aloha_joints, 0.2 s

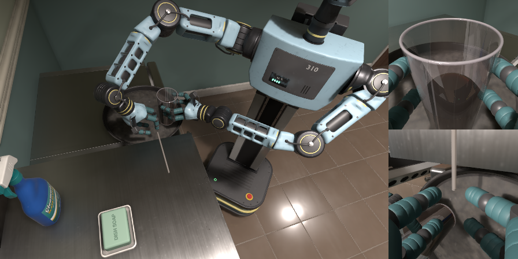R joints -58 124 26 73 -38 87 -141, 419 -401 101, -38 37 -85, 60 -60 -53, 22, tips 19 -19 131, 19 19 131, -19 19 131, -19 -19 131. L joints 50 -17 -91 72 -134 11 -87, 294 -391 115, 2 -98 -21, -100 -2 0, 71, tips 19 41 131, 19 -45 131, -19 -41 131, -19 38 131. Torso joints 712. Camera 850 -74 785, -58 -21 -79, -45 89 10
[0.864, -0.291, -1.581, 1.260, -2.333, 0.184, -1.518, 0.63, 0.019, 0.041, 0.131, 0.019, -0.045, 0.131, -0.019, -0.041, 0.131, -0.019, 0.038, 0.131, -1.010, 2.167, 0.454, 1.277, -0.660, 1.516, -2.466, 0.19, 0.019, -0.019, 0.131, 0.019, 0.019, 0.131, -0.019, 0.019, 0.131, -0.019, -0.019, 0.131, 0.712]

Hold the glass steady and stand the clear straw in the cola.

[0.864, -0.289, -1.582, 1.261, -2.332, 0.188, -1.518, 0.50, 0.019, 0.023, 0.128, 0.019, -0.014, 0.127, -0.019, -0.009, 0.124, -0.019, 0.008, 0.124, -1.031, 2.155, 0.447, 1.327, -0.669, 1.453, -2.454, 0.20, 0.019, -0.019, 0.131, 0.019, 0.019, 0.131, -0.019, 0.019, 0.131, -0.019, -0.019, 0.131, 0.712]
